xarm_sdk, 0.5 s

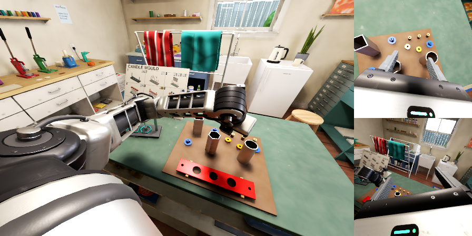R 394 -161 457, 74 66 -7, 63 -66 40, 110. L 486 114 163, 63 -3 -78, -6 -100 -1, 75. Base. Head 41 38. Camera 105 57 460, 60 52 -61, 66 -75 0
right.set_servo_cartesian([393.8, -161.1, 457.4, 99.9, -65.8, 122.7])
right.set_gripper_position(850)
left.set_servo_cartesian([486.3, 114.3, 162.9, -179.4, -39.1, -4.0])
left.set_gripper_position(576)
base.move(0.0, 0.0, 0.0)
head.move(41.2, 37.6)

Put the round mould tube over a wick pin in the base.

right.set_servo_cartesian([393.8, -161.2, 457.4, 99.8, -65.8, 122.8])
left.set_servo_cartesian([510.3, 43.2, 146.4, -179.6, -38.9, -11.1])
head.move(41.1, 37.6)
